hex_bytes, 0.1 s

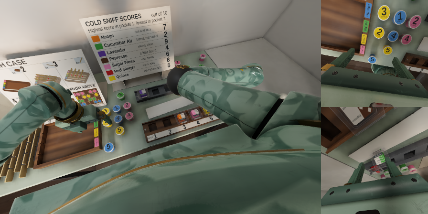R 340 494 399, -3 88 48, -100 -2 -1, 60. L -274 431 138, 0 100 0, 95 0 30, 110. Base. Camera 573, 0 89 46, 100 0 0

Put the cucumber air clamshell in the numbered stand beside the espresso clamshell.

80581682D7A875077473C800800800800800800000800800800
